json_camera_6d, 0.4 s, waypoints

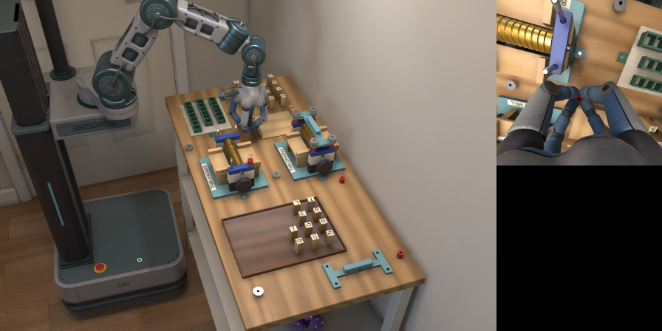R -5 -125 1704, -8 77 63, 22 -60 76, 9, tips 0 -14 156, 14 0 156, 0 14 157, -14 0 156. Base. Camera 1141, 0 -74 -68
{"arm": {"position": [-0.005, -0.125, 1.704], "rotation": [-0.971, -0.206, 0.122, 0.224, -0.604, 0.765], "gripper": 0.009, "thumb": [0.000, -0.014, 0.156], "index": [0.014, 0.000, 0.156], "middle": [0.000, 0.014, 0.157], "ring": [-0.014, 0.000, 0.156]}, "base": [0.000, 0.000, 0.000]}

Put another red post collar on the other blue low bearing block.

{"arm": {"position": [-0.025, -0.164, 1.621], "rotation": [-0.972, -0.200, 0.123, 0.221, -0.600, 0.769], "gripper": 0.000, "thumb": [0.000, -0.002, 0.150], "index": [-0.007, 0.000, 0.143], "middle": [0.000, -0.007, 0.144], "ring": [0.007, 0.000, 0.143]}, "base": [0.000, 0.000, 0.000]}
